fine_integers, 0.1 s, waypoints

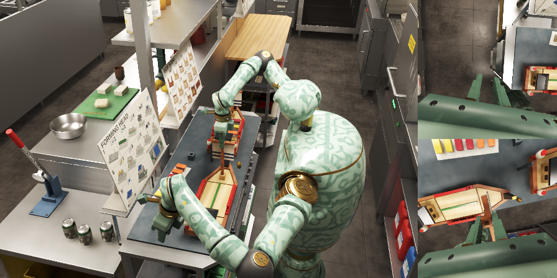R 378 -171 1134, 1 0 -100, 0 -100 0, 22. L 424 399 1177, 25 -5 -97, -18 -98 0, 24. Base. Camera 69 1137 2081, 22 -79 -57, -97 -26 -2
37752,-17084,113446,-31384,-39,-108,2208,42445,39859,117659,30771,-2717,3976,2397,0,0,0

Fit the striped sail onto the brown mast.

37677,-16977,112757,-31416,-93,-9,29,42461,39843,117643,30729,-2825,3936,2397,11,-27,1
